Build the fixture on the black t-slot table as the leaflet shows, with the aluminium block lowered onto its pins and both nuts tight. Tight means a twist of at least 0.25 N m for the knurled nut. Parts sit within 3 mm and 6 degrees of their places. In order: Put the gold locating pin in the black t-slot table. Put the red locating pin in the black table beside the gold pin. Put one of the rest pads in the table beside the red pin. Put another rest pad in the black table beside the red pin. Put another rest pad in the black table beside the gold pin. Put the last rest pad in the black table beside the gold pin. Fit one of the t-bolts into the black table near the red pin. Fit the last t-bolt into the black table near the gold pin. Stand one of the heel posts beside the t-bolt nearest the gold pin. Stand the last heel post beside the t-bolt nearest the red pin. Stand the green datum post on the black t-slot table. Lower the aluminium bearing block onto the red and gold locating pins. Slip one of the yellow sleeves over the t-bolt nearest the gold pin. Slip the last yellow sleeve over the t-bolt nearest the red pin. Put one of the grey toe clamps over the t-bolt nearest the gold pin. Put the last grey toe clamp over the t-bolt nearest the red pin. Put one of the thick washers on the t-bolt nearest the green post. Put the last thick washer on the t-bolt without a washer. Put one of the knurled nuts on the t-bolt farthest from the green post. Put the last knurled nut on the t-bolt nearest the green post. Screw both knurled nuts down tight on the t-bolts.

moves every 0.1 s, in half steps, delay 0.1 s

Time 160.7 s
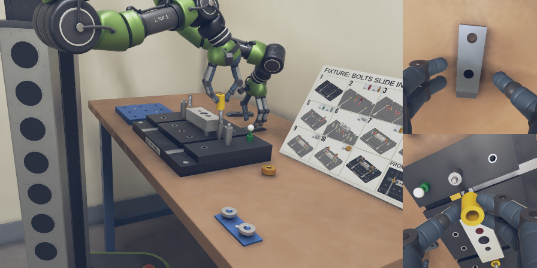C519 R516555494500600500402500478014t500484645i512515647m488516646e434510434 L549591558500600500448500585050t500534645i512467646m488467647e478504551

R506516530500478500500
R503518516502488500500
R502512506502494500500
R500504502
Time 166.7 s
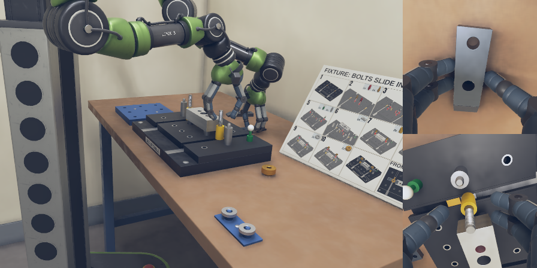C519 R518568494497600497404496471046t500468645i512531647m488531647e437511436 L550597558500600500447500585030t500524645i512477647m488476647e482502551

R508514364498546498500 L498490500t500496499i500503499m500503499
R508522360498548498500 L498474500500502500500t500489496i500509497m500509497
R508526360498548496500 L494446500500506500500t500482493i500515495m500515495
R508526358498548496500 L486416497500512500500t500482492i500515495m500515495
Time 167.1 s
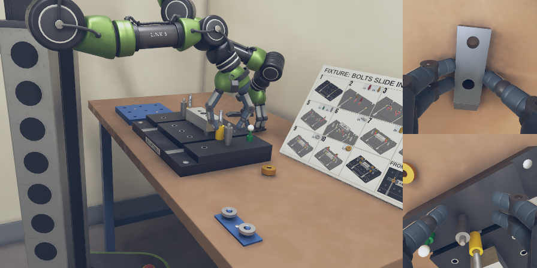C519 R520570472497600499400497496046t500468645i512531647m488531647e427509435 L549596558500600500448500585027t500522645i512477647m488477647e481503551

R506528358498548496500 L470402494500522500500t500481493i500516495m500516495
R506528356498548498500 L455408491500534500500t500482493
R508528356498546498500 L445428490500544500500
R510528356498546498500 L441448490500548500500
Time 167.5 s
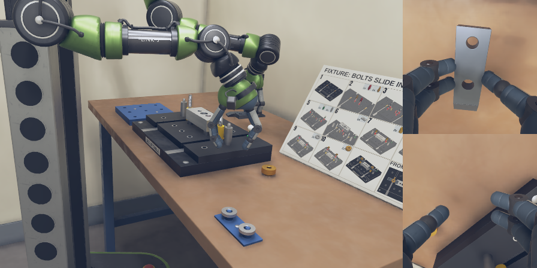C519 R521574450498600500402498522046t500468645i512531647m488531647e421508440 L545582557500600500459500591026t500521645i512477647m488477647e470507552

R510528358498548498500 L439462488502550500500
R510528358498548498500 L439468488502550500500
R510528358498548498500 L437472487500550502500
R510528356498548498500 L439470488500550500500
